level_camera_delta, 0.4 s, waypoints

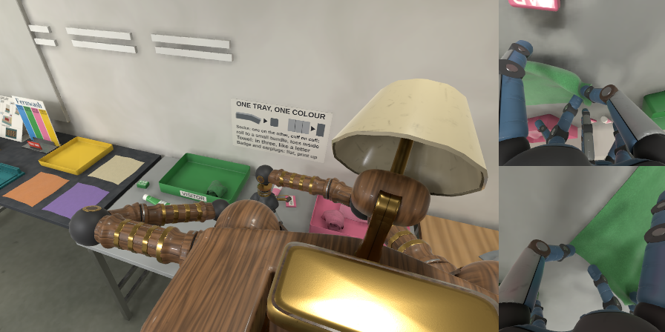R 61 1034 951, 0 100 -1, -72 0 -69, 40, tips 0 -30 179, 144 0 160, 0 30 179, -146 0 158. L -40 1020 834, 25 92 29, -97 25 4, 1, tips 0 10 179, 115 0 177, -1 -11 180, -116 0 177. Base. Camera 1908, 0 60 80, 100 1 0

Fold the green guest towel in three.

R488529502501496500501i503500497m500500500r501500500 L499501499504491495499t500484490i500500500m500525484r500500500 B500500500
